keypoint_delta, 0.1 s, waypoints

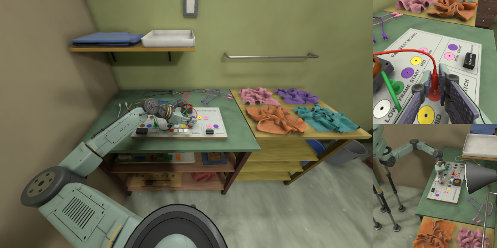R 30 447 501, 76 58 30, 36 0 -93, 13. Base. Camera 511, 0 69 73, 100 0 0

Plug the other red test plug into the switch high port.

R502499501497508493494507502
